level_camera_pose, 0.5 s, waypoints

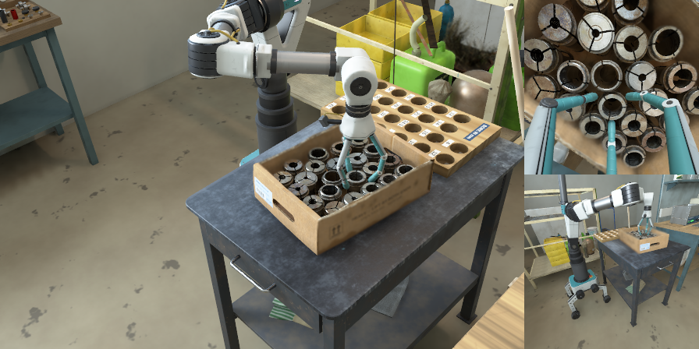R 173 907 1102, 0 100 1, 69 -1 72, 63, tips 0 -38 200, 33 19 199, -33 19 199. Base. Camera 1771, -5 62 78, 100 8 0
R543727525500600501569499572063t500500500i500500500m500500500 B500500500

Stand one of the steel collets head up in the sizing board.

R543729526500600501569499572055t500505500i496498500m504498500
